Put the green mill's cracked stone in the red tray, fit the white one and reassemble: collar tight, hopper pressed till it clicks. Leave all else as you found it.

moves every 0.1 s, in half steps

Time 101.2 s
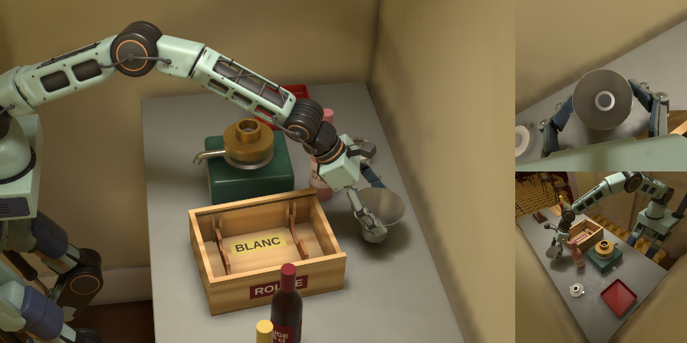C543 R565817569561578492487500401113e441735595

hold
hold
hold
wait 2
R500500500500500500524
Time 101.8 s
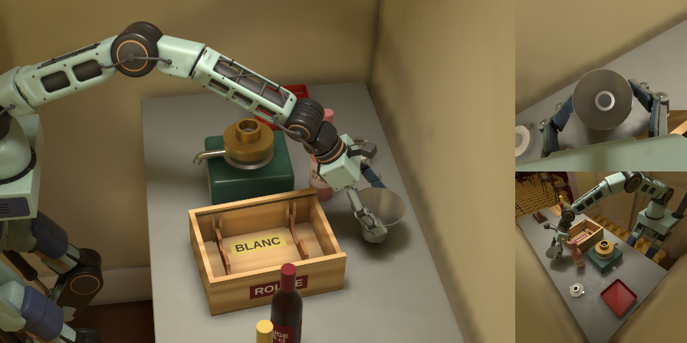C543 R565817569561579492487500401113e441736595

hold
hold
hold
hold
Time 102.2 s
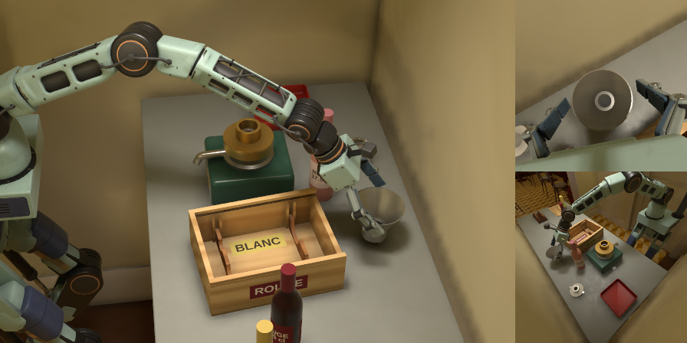C543 R565817569561579492487500401138e441736595

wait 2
R500492500
R500478500
R498458502502504500500
R495444503506510501500
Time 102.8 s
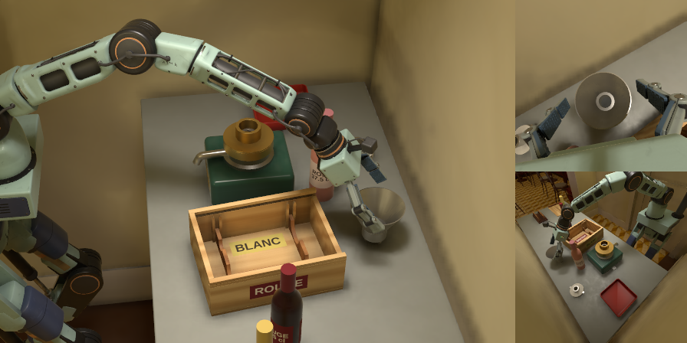C543 R565812569561579492486501401138e440734595

R479436514519524506500
R460432527533542508500
R440436540545560510500
R428444550552576516500
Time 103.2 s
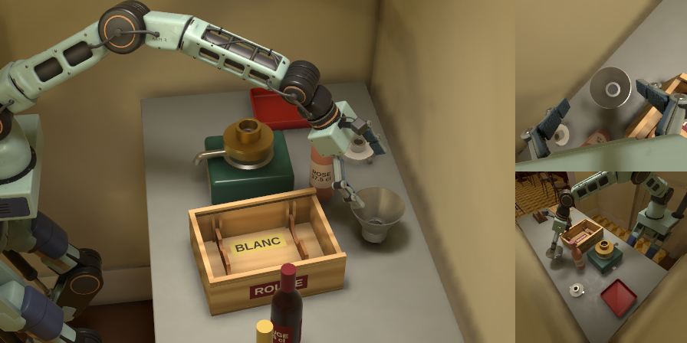C543 R557798574555583494457522412138e435724601

R423454551554584518500
R423464551553590520500
R423472551549594521500
R426478549543594522500
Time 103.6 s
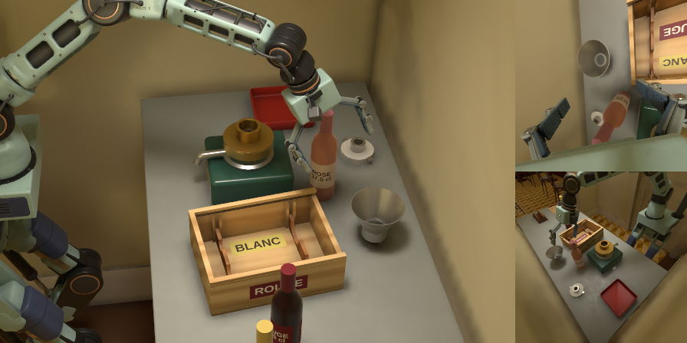C543 R540789585541591497412538472138e428717610

R423484551538598523500
R422488551536600523500
R421494553530600524500e479494547
R419498554524600525500e478500551
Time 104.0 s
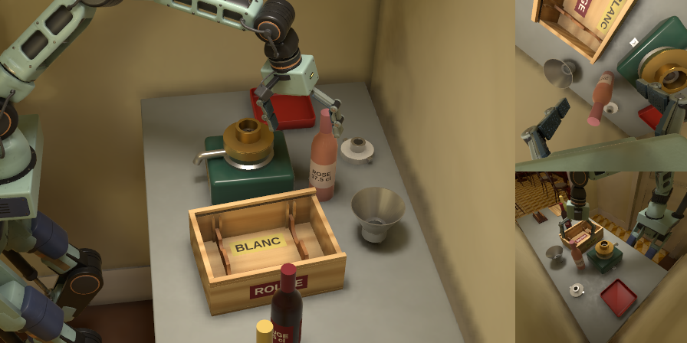C543 R523786597524597500416521550138e422713620

R416504558518600526500e474498550
R410510559514598525500e470496551
R415518555508582522500e468498551
R423526551503566519500
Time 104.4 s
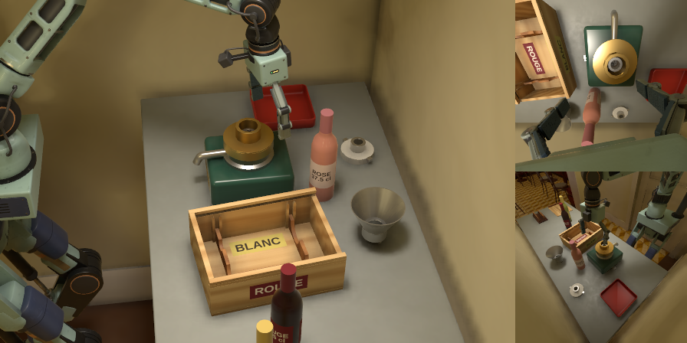C543 R505788609508600500468502595138e414712631

R442530538499548514500
R463534524500530510500
R482534511501516506500
R493532503
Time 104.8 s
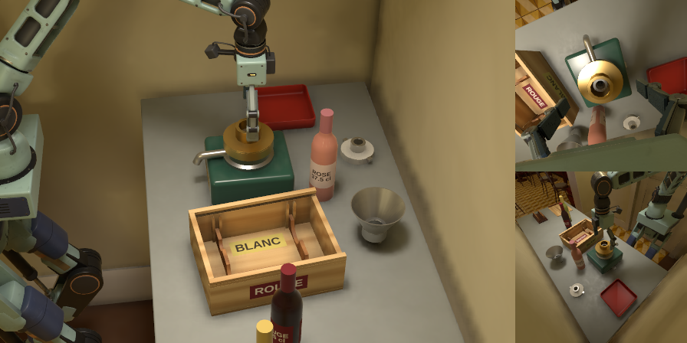C543 R496795615500600500494500600138e411713637

R498520500
hold
hold
hold
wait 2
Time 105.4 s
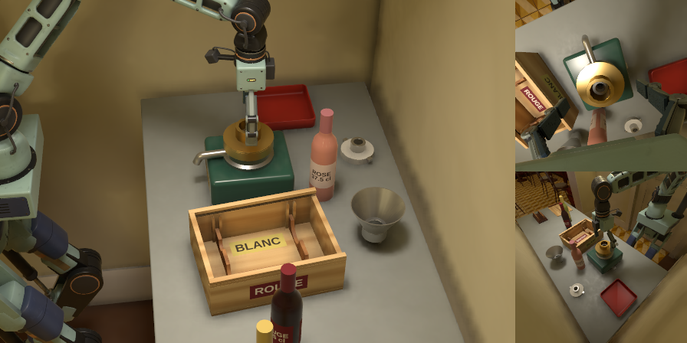C543 R495797615500600500494500600138e412713638

R500502500
hold
hold
hold
R500510500
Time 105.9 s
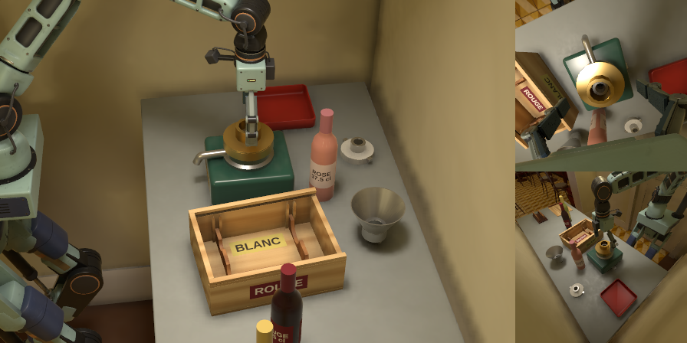C543 R495798615500600500494500600138e412713638

R498522500
R498538500
R496548499
R498542500
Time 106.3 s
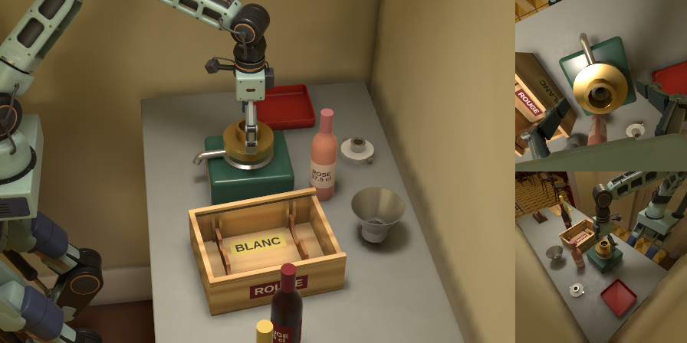C543 R495805615500600500494500600138e413715639

R498530500
R498514500
hold
hold
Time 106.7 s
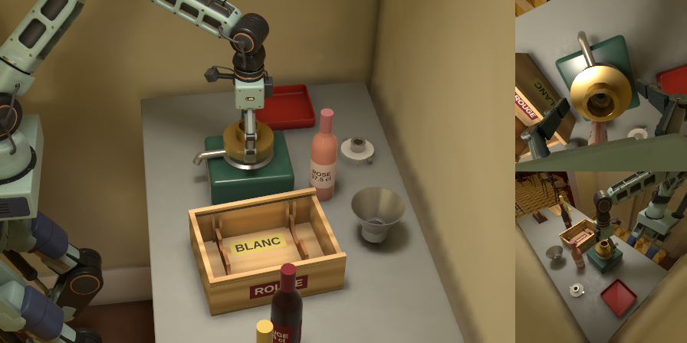C543 R495809615500600500494500600138e413716639

hold
R500500500500500498460
R500500500500500500460
R500500500500500500460
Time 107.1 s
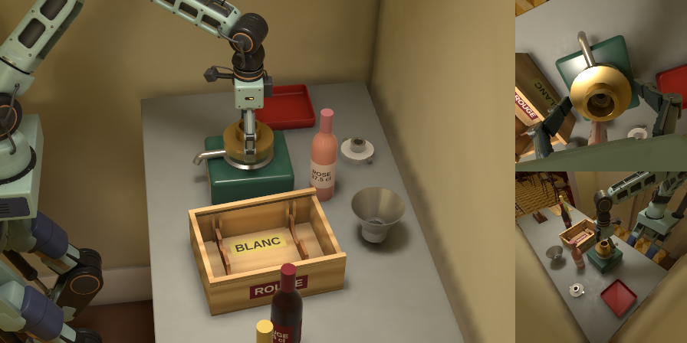C543 R495809615500600500494500600124e413716639

R500500500500500500460
R500500500500500500460
R500498502500500500490
R500498502500500500490
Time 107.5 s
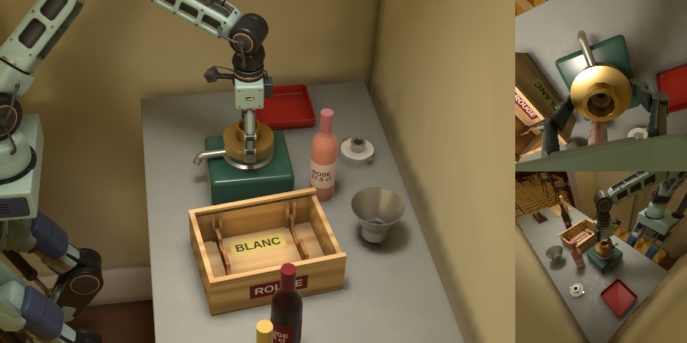C543 R495809615500600500494500600113e413716639

R500498502500500500490
hold
hold
R500498502500482500500
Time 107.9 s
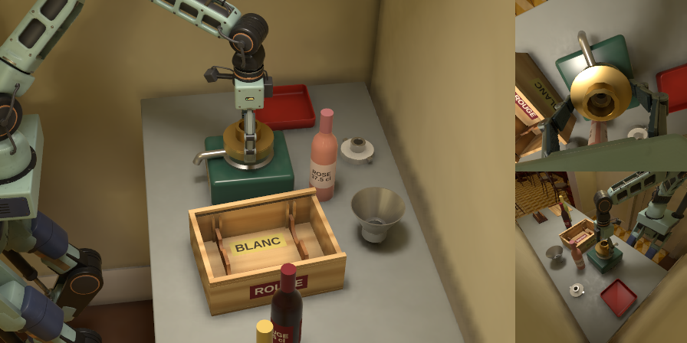C543 R495809615500600500492500600113e413716639

R500498502500460500500
R500498502500430500500
R500498502500404500500
R500498502500392500500
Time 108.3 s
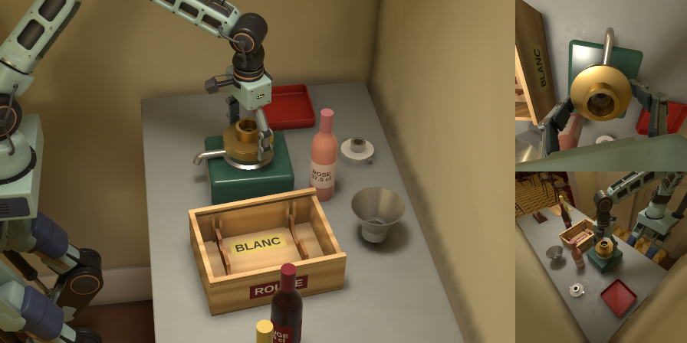C543 R495809615500600500439501579113e413713635

R500498502500390500500e501484474
R500498502502388500500
R500498502502390500500
R500498502502390502500
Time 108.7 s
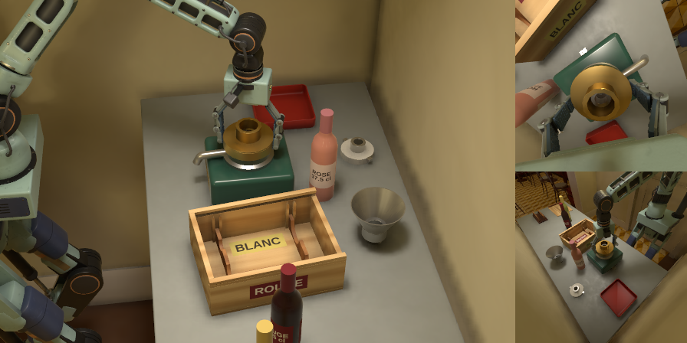C543 R495809615501600500400501507113e413709629

R500498502502390502500
R500500502502388502500
R500500502500388502500
R500500502500390502500
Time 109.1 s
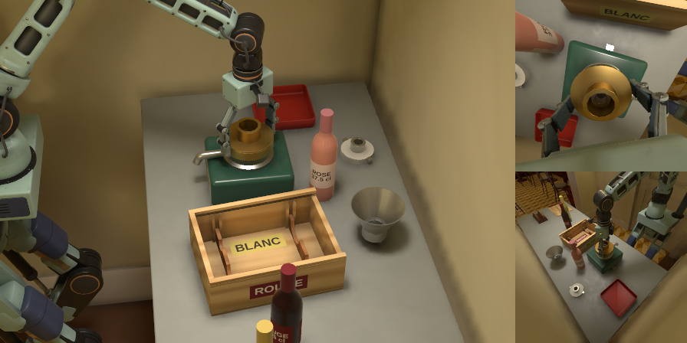C543 R495809615501600500429501430113e413706622

R500500502500392502500
R500500502500392502500e506496479
R500500502500392502500
R500500502500390502500
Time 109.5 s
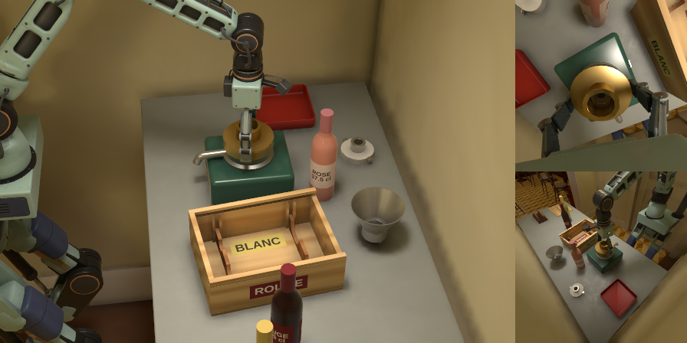C543 R495809615501600500503500400113e413704616

R500500502500388502500
R500500502500388502500
R500500502500390500500
R500500502500392500500
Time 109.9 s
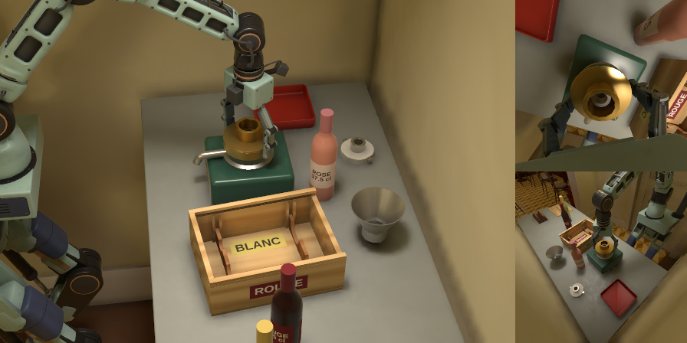C543 R495809615500600500577500437113e414704610

R500500502500390500500
R500498502500392500500
R500498502502392500500e501500482
R500498502502392500500
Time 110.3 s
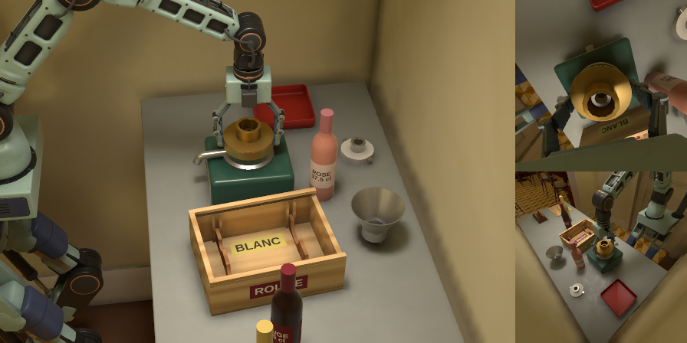C543 R495809615501600500599500515113e415703605

R499498504500392500500
R499498504500392500500
R499498504502390500500
R500498502502390502500
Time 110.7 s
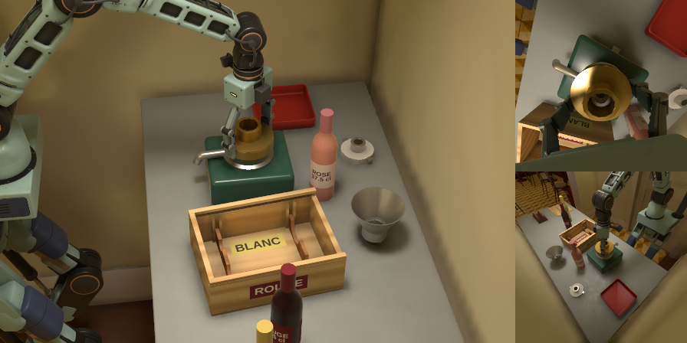C543 R495809615501600500555500584113e416703599

R500498502502394502500
R500498502500410500500
R499498504500428500500
R497500504500436500500e505506472
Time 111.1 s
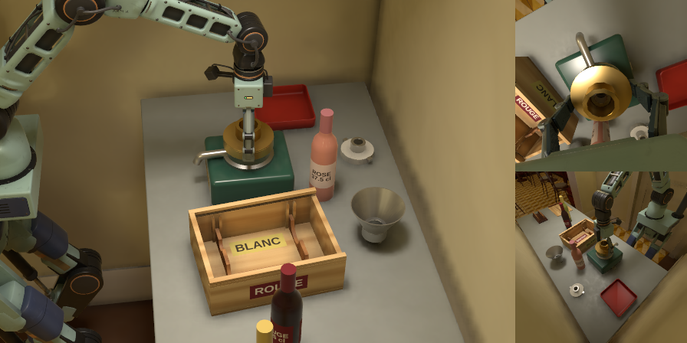C543 R495809615500600500493500600113e417704594

R499498504500454500500e507506465
R500498502500480500500
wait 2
R500500500500500500500
hold
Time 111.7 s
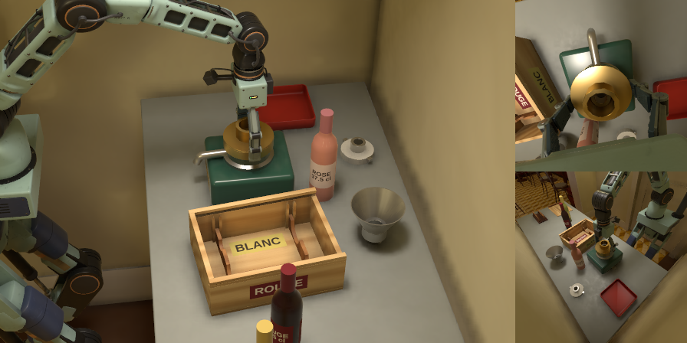C543 R495809615500600500477501597113e418705590

hold
hold
R500500500500500500500
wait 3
R500500500500500500514
hold
hold
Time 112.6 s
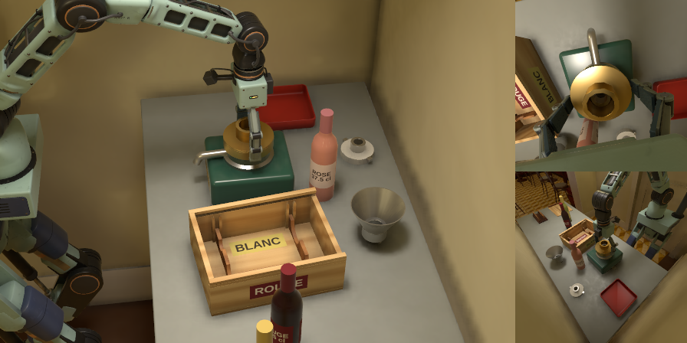C543 R495809615500600500477501597126e418705590

hold
R500500500500502500500
R500500500500536500500
R500500502500582500500
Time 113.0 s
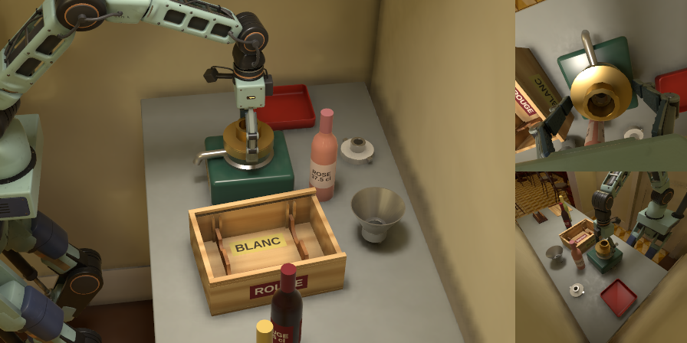C543 R495809615500600500497500600127e418705590

R499498504500606500500
R500498502500610500500
R500500500500612500500
R500500498500614500500
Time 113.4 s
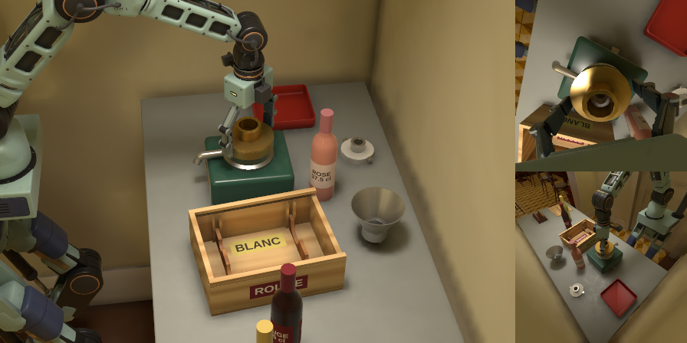C543 R495808615500600500573500569127e416704596

R500500500498614500500
R498500500498612500500
R500500500500612500500
R500500500500610500500
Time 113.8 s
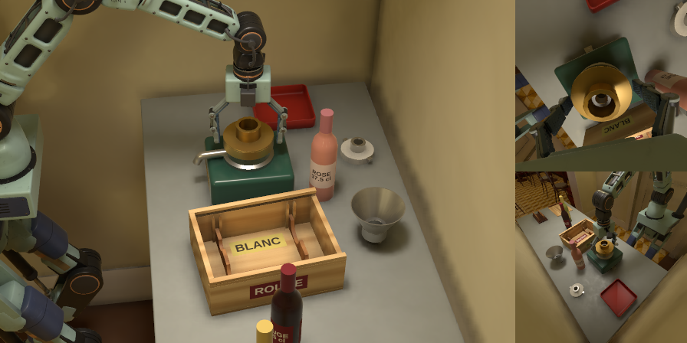C543 R495808615501600500599499489127e415703601

R500500500500612500500
R500500500500612500500
R500500500500614500500
R500500500500612500500
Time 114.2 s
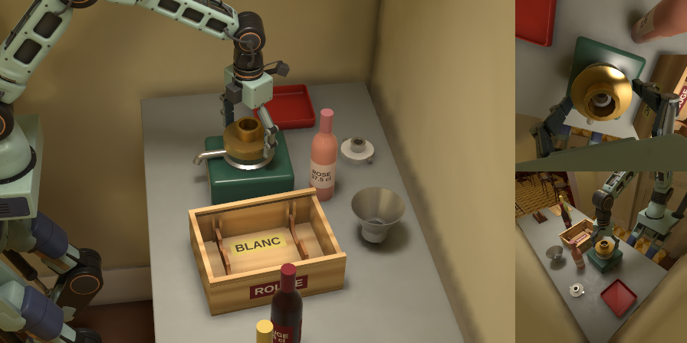C543 R495808615501600500557500418127e414703606

R500500500500612500500
R500500500500612500500
R500502500500612502500
R500502500500612502500e498508534
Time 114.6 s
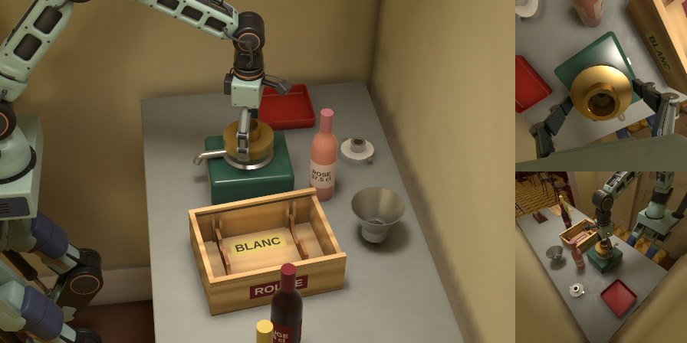C543 R495808615500600500475500403127e414704612

R500500500498614500500
R500498502498612500500
R500500500500612500500
R500502498500610500500
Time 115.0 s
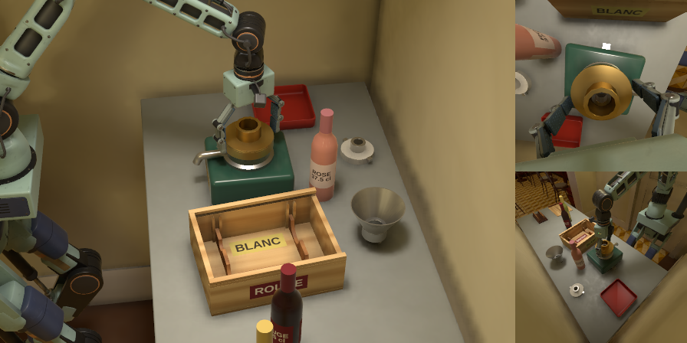C543 R495808615500600500410500456127e413705619

R498500500498612500500
R500500500498612500500
R500500500500612500500
R500500498500612500500
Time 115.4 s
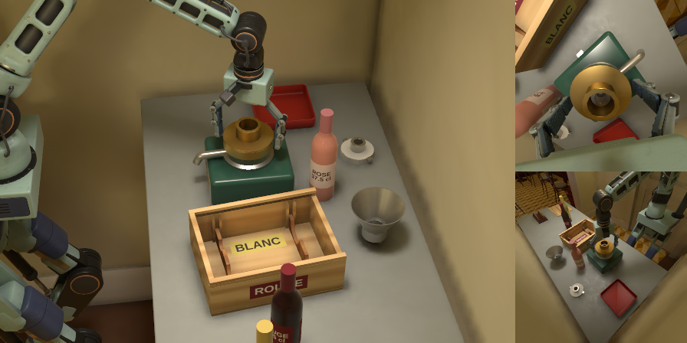C543 R495808615500600500408500539127e413708625

R500500500500612500500
R500500500498612500500
R500500500498612500500
R500500500500610500500e499520536
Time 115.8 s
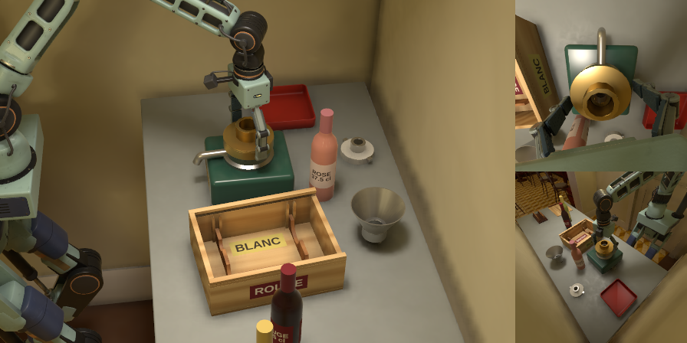C543 R495808615500600500470500595127e413711631

R500502500500578500500
R500502500500530500500
R500500498500506500500
hold
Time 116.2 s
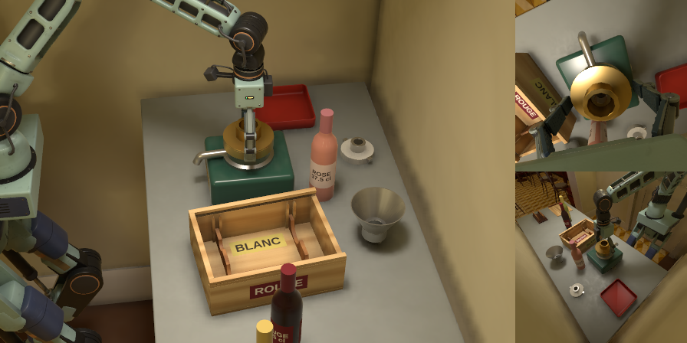C543 R495808615500600500494500600127e413713635

R500500500500500500460
R500500502500500500460
R500500500500498500460
R500500500500498500460
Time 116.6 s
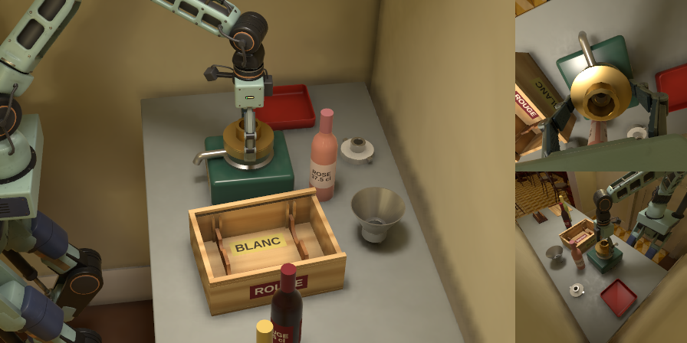C543 R495808615500600500493500600112e413713635

R500500502500500500490
R500500502500500500490
R500500502500498500490
R500500502500466500500
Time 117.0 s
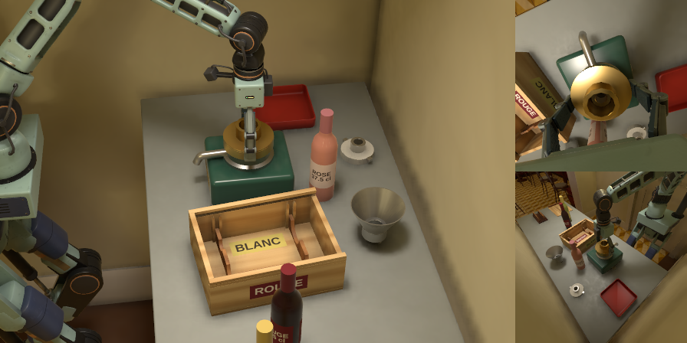C543 R495808615500600500489500599112e413713635

R500500502500420500500
R500500502500394500500
R500500502500388500500
R500500502500388500500
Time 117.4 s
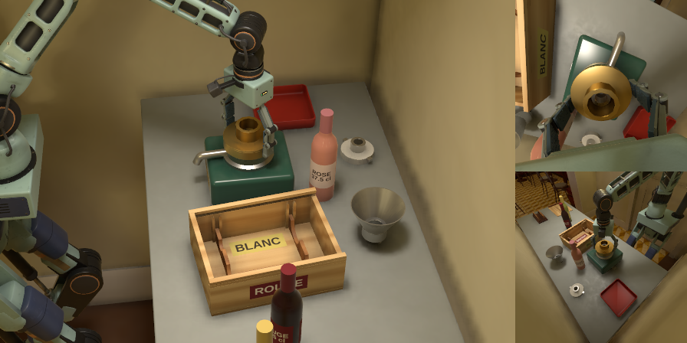C543 R495808615500600500422501563112e413709629

R500500502500386500500
R500500502500388500500
R500500502502388500500
R500500502502386502500
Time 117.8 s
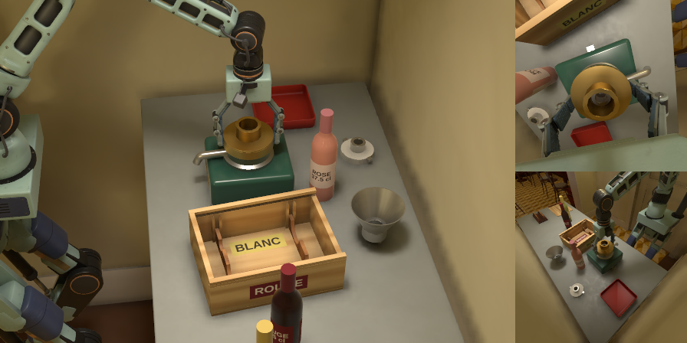C543 R495808615501600500402501482112e413706622

R500500502502386502500
R500500502500390502500
R500500502500390502500
R500500502500388502500
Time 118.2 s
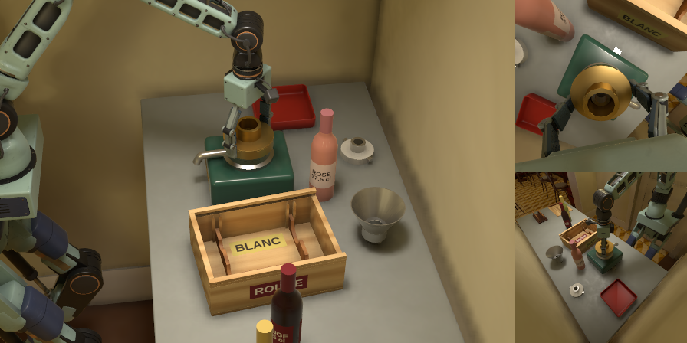C543 R495808615501600500450500414112e413704615

R500500502500388502500e506498481
R500500502500388502500
R500500502500388502500
R500500502500388502500
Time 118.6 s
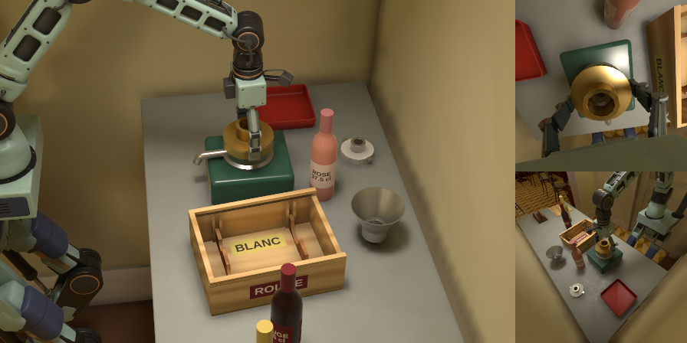C543 R495808615501600500532500405112e414703610

R500500502500388502500
R500500502500388502500
R500500502500390500500
R500500502500388500500
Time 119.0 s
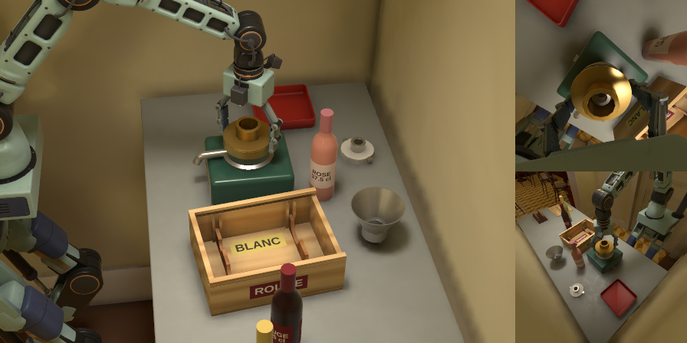C543 R495808615500600500593499463112e415703604

R500500502500386500500
R500500502502390500500
R500500502502390500500
R500500502502388500500
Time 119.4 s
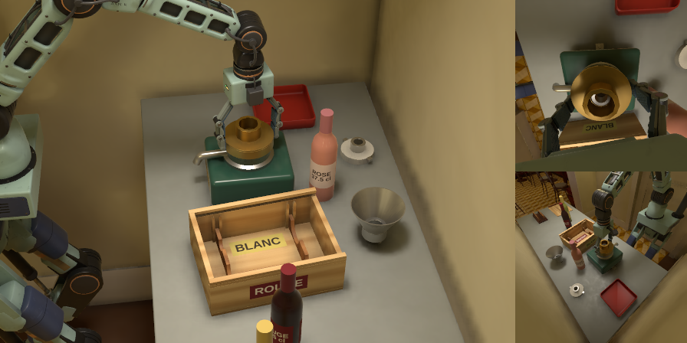C543 R495808615501600500589500545112e416703598

R500500502500386500500
R500500502500386500500e506504481
R500500502500388502500
R500500502500390502500
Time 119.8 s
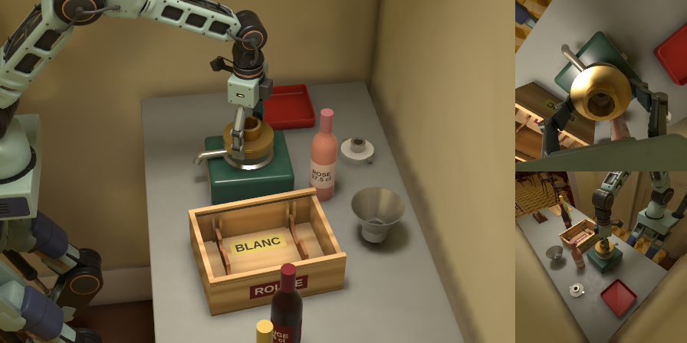C543 R495808615501600500523500597112e416704593

R500500502500390502500
R500500502500422502500
R500500502500468500500
hold
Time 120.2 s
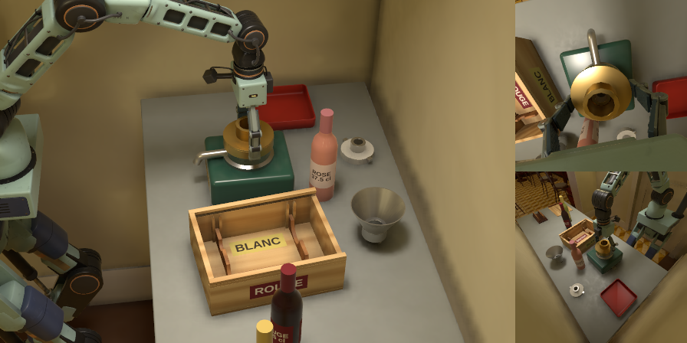C543 R495808615501600500477500597112e417705589

hold
R500500502500502500515
hold
hold
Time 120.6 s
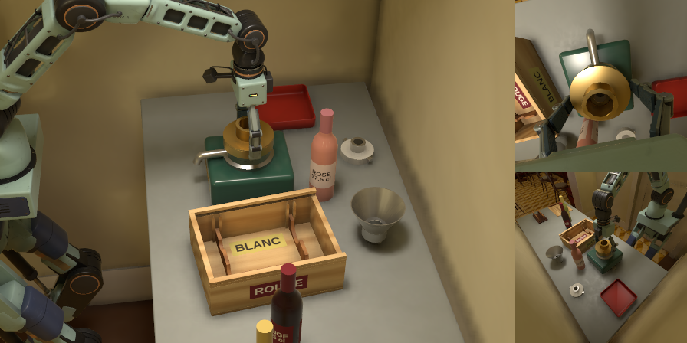C543 R495808615501600500478500597125e417705589

hold
R500502498500514500500
R500502500500556500500
R500500500500596500500
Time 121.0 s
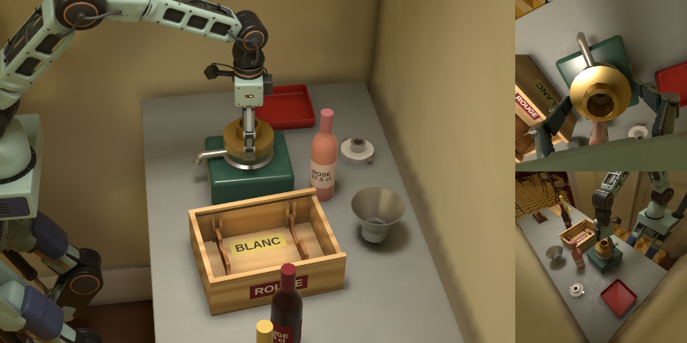C543 R495808615501600500507500600127e417705591

R500500500500610500500
R500500500500612500500
R500500500500614500500
R500500500500612500500
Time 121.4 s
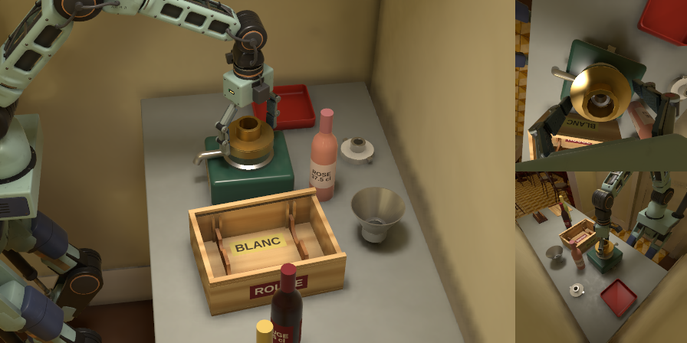C543 R495808615501600500580499560127e416703596

R500500500500610502500
R500500500500612502500
R500500500498610500500
R498500500498612500500
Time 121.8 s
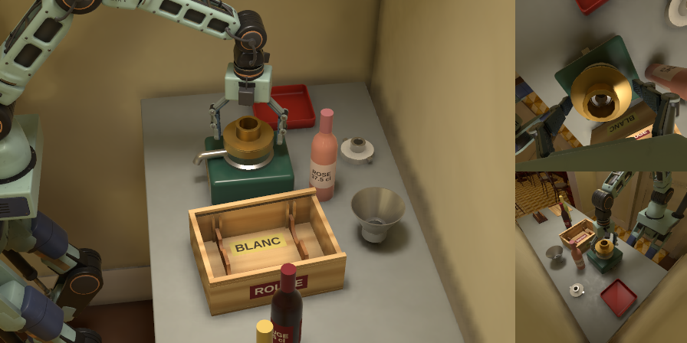C543 R495808615500600500598499479127e415703602

R498500500500610500500
R500500498500610500500
R500500500500612500500
R500500500500614500500
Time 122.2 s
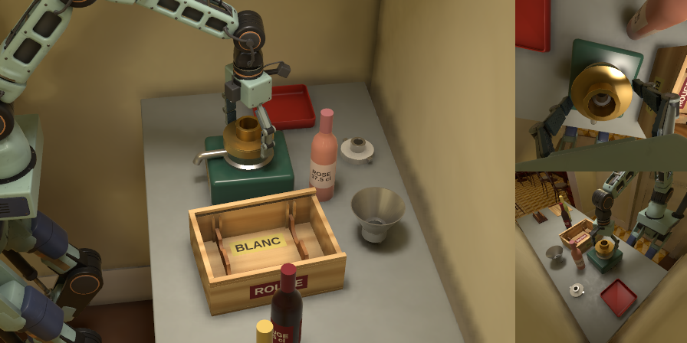C543 R495808615501600500548500412127e414703607

R500500500498612500500
R500500500498612500500e498506534
R500500500500610500500
R500500500500612500500
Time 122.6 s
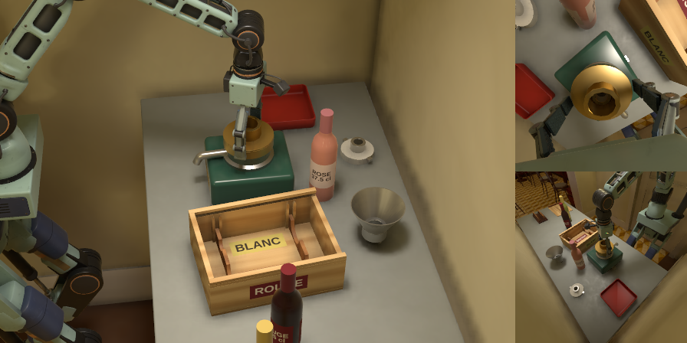C543 R495808615500600500466500406127e413704613

R500500498500614500500
R500502500500612500500
R500500500500612500500
R500500500500612500500
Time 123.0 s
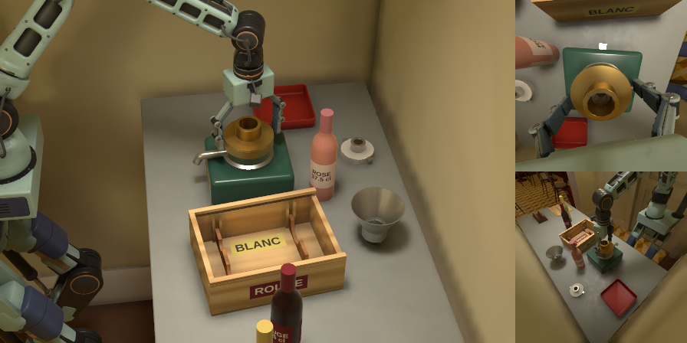C543 R495808615500600500406500465127e413705619

R500500500498610500500
R500500500498610500500
R500500500500612500500
R500502500500612500500e500516535
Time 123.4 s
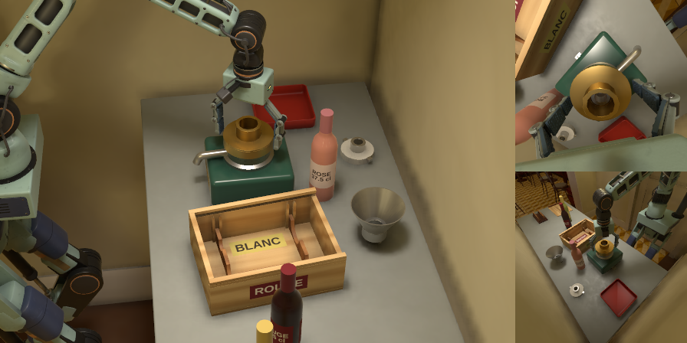C543 R495808615500600500412500547127e413707625

R500500500500612500500
R500500500498612500500
R500500498498610500500
R500500500500596500500
